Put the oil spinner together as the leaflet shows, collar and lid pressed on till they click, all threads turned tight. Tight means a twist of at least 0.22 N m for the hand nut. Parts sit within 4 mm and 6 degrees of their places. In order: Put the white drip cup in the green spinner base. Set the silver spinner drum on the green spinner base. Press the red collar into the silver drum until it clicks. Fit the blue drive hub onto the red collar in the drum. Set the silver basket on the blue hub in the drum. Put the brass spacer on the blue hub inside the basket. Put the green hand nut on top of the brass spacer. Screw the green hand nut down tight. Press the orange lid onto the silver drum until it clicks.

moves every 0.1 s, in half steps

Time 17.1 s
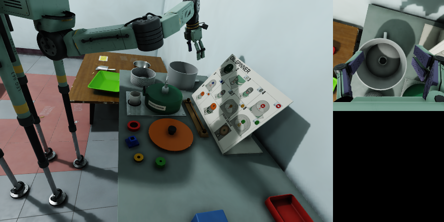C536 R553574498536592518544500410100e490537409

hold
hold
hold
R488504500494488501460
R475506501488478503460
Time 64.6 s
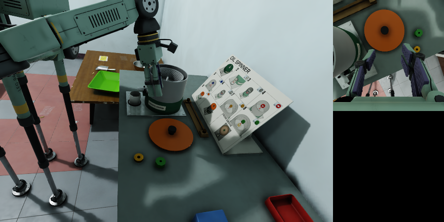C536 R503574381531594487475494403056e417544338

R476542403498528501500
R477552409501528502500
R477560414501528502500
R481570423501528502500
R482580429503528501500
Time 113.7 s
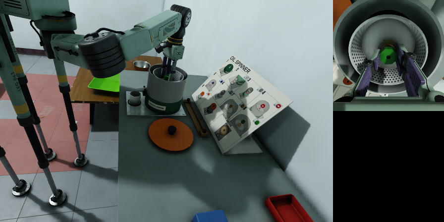C536 R515585435500600500447500585032e465543362

hold
hold
R500500500500508500500
R500500500500544500500
R500500500500584500500
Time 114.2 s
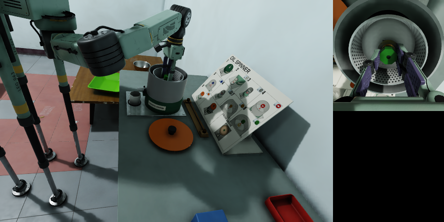C536 R515585435500600500467500594032e465542362

R500500500500604500500
R500500500500608500490
R500500500500610500500
R500500500500606500500e484460505
R500500500500608500500e490474503
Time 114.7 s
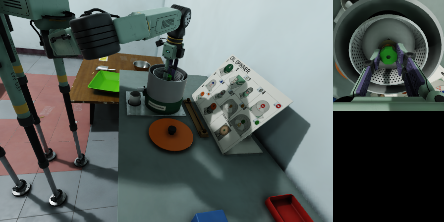C536 R515585435500600500561500579032e462533363

R500500500500608500500e497490502
R500500500500610500500e502504499
R500500500500606500500e502504499
R500500500500608500500e498496501
R500500500500608500500e500502500
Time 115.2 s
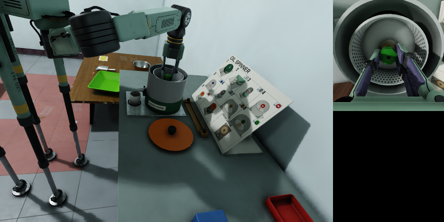C536 R515585435500600500600500492032e461532363

R500500500500610500500e500502500
R500500500500610500500e502504499
R500500500500610500500
R500500500502606499500e501504497
R500500500502606499500e499502498
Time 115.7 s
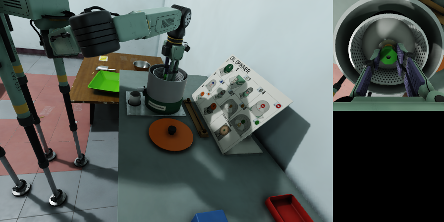C536 R515585435500600500547500412032e461532363

R500500500500608500500e499502498
R500500500500610500500e499502498
R500500500502608499500e501508497
R500500500502610499500e501506497
R500500500502604499500
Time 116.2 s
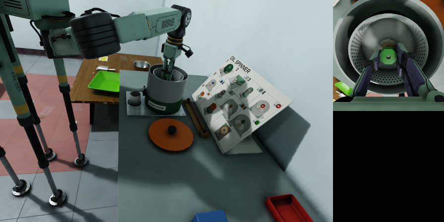C536 R515585435500600500450500413032e462533363

R500500500500564500500
R500500500500524500500
hold
hold
R500500500500504500517
hold
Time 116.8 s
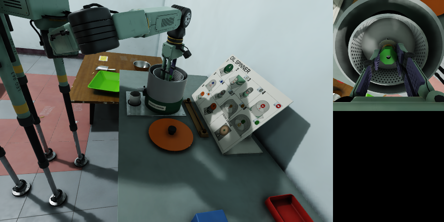C536 R515585435500600500436500423032e461531363

hold
hold
hold
hold
R500496500
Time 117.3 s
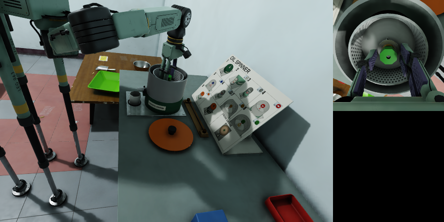C536 R515585435500600500435500424049e461530363

R500472500
R501446497501500497511
R502430483499496491500e485494490
R503430461497492483500e476510475
R508446430496490477500e455514459
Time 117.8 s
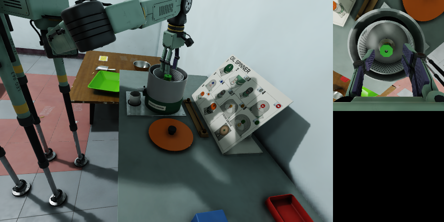C536 R516572431507600499437504422060e457529361

R509464409494488474500e435512448
R510482399493488476500e432518447
R509494397492488482500
R510510402488488488500
R509524404488488491500e441514470
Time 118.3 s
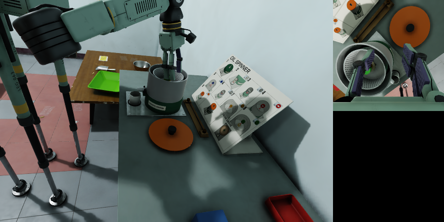C536 R518567405526596495448509415060e440534348

R508546412490488494500
R505562425491488496500
R505580441490488499500
R505590453490490499500
R503596466492490498500
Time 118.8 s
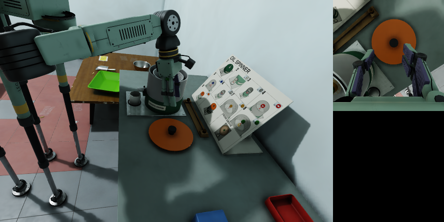C536 R520585386530595489458503409060e430544341

R502598476493488495500
R501580486494490494500
R499562491494492494500
R500534496
hold
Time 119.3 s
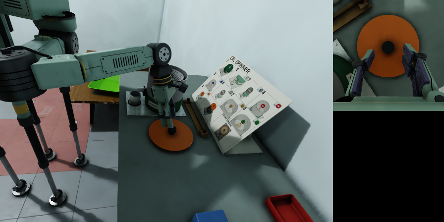C536 R520604382535593487465500406060e426553338

hold
hold
hold
R508518498
R514536496
R514542496
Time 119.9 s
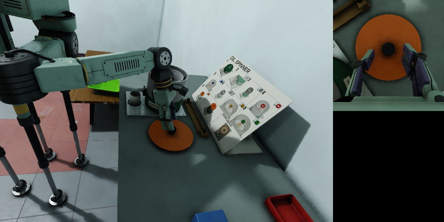C536 R522608382534593487465500406060e427555338

R511534496
R510528494
R510522497
R506514499
hold
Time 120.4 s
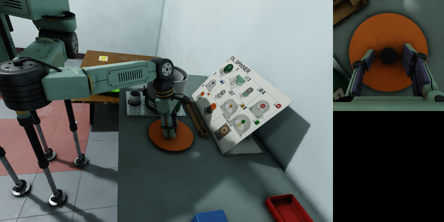C536 R525615381534593487465500406060e429559338

hold
R498500501500500500461
hold
hold
hold
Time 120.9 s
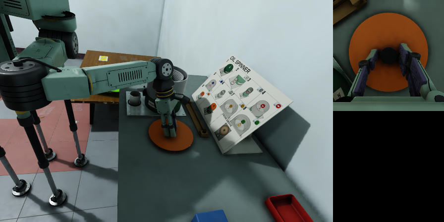C536 R524615381534593487465500406041e428559338

hold
hold
hold
hold
hold
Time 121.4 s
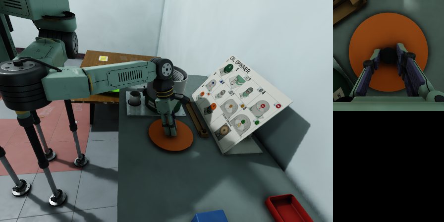C536 R524615381534593487465500406032e428559338

hold
R500496500
R500474500
R502450499
R500440500
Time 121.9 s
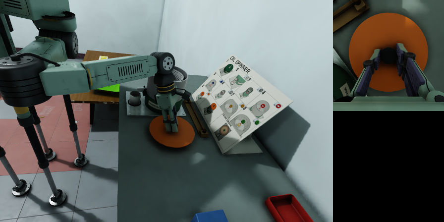C536 R525608381534593487465500406032e428556339

R500446500
R500468500
R500488500
hold
hold
R500472493500498500500
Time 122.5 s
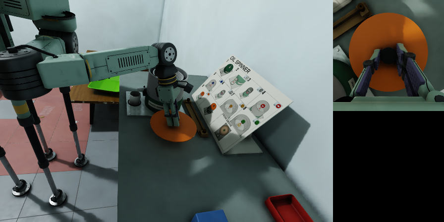C536 R525602381534593487465500406032e428552339

R499442487500496500500
R499416487500494500500
R499402494500492500500
R495398507500492500500
R494400522500492500500e510460513
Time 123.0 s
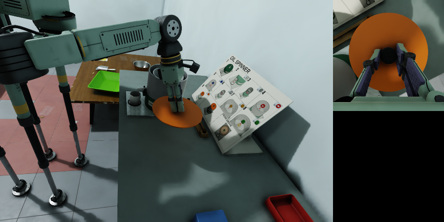C536 R524581379535593489470500404032e427543341

R493404539500492500500
R489416553500492500500
R481438571500492500500
R473460588500492500500
R468486595500494500500
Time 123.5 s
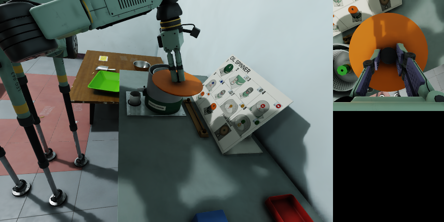C536 R520561396536593492478500403032e431532346

R465504595500494500500
R470516576500494500500
R477520555501494502500
R487514529
hold
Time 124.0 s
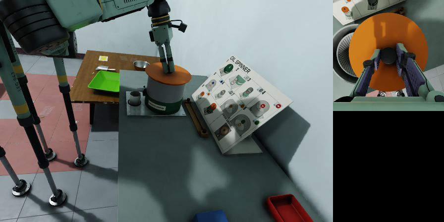C536 R513564413536593493482499402032e436528349

hold
hold
R503502524497500499500e520494511
R505504548e550502522
R507504563496500500500e569506531
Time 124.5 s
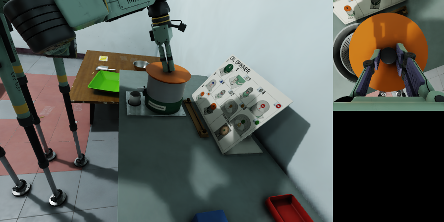C536 R513565418536593492482498402032e441528351

R509506567494500501500e567494539
R508508565e553480543
R505510555496500500500
R503514540
R501520522
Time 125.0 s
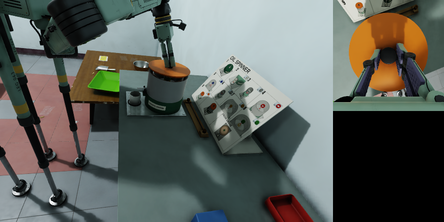C536 R515567433535593488482494402032e454525361

R502516511
R501510502
R501506502e508512498
R499506503e513520499
R500504504e516522500
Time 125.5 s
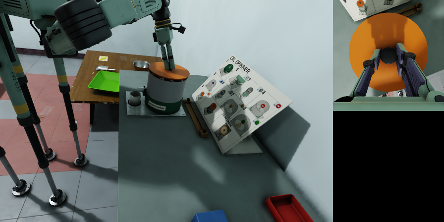C536 R515571435535593488482494402032e456528361

R500504504e514520501
R501504502503500498500e507518496
R500504500506500499500
R499504498506500499500
R498504497506500499500
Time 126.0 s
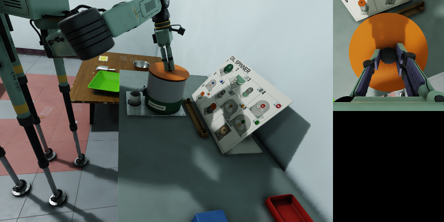C536 R515572435536593491482498402032e458532359

R499504498504500500500
R499504498
R499504498
hold
hold
R502508499
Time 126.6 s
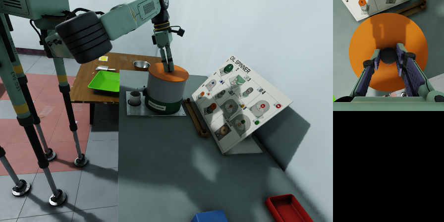C536 R515573435536593493482500402032e457534358

R500516500
R500524500
R502530499501500502500
R502530499
hold
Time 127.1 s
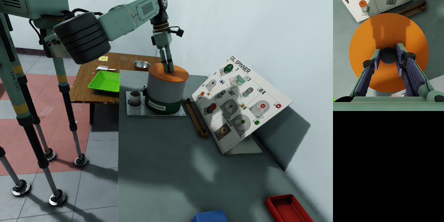C536 R515573435538592494482501402032e456534358

hold
hold
R502512499
R502500499
R502498499
hold
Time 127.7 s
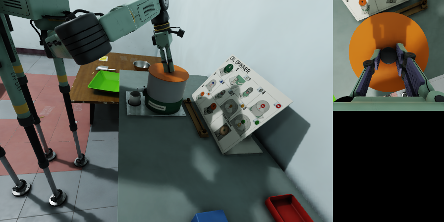C536 R515573435536593494482501402032e456534358

R500496500
hold
R500498500498500501518
hold
hold
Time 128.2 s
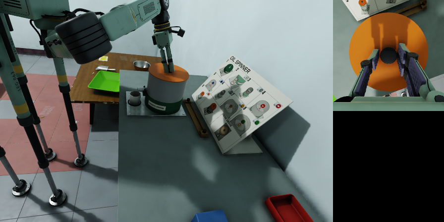C536 R515573435536593494482500402043e457534358

hold
hold
hold
R497496499
R489474502
R476452503502500499530
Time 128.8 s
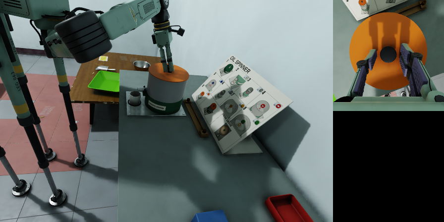C536 R514571435536593493482500402050e456533358

R454438501506500503500
R436438498511498507500
R435450496514498508500
R447466496511498507500e481510483
R471484498
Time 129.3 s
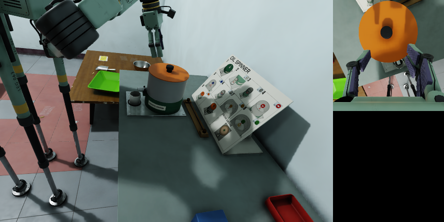C536 R500557435532595502483508402079e449531355

R491496501
R498500501501500502500
R500500500
hold
hold
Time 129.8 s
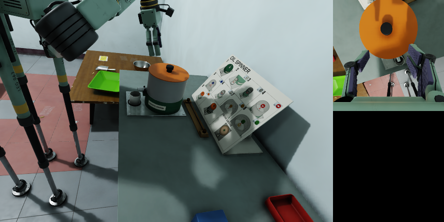C536 R499556435531595503483509402080e449531354

hold
hold
hold
hold
hold
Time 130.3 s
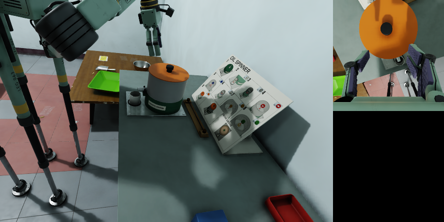C536 R499556435531595503483509402080e449531354

hold
hold
hold
hold
hold
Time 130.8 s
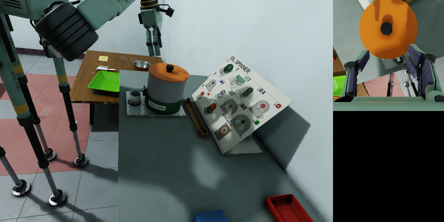C536 R499556435531595503483509402080e449531354

done
